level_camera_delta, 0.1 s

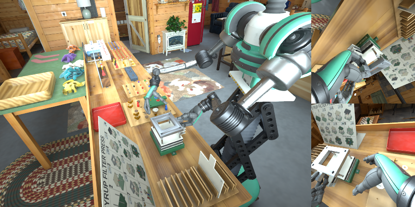R -23 605 804, 47 68 -57, -87 25 -42, 96, tips 15 -12 123, 21 106 124, 4 106 125, -13 107 122, -28 104 102. L 92 598 670, -96 -13 -27, 12 -99 4, 9, tips 14 -33 124, 24 -57 125, 6 -58 124, -11 -43 56, -22 -42 51. Base. Camera 719, -3 58 81, 100 5 0

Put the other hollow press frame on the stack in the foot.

R500500500t500500500i500500500 L501502501501500499491t508449465i494526486m499524486r500500500l500500500 B500500500
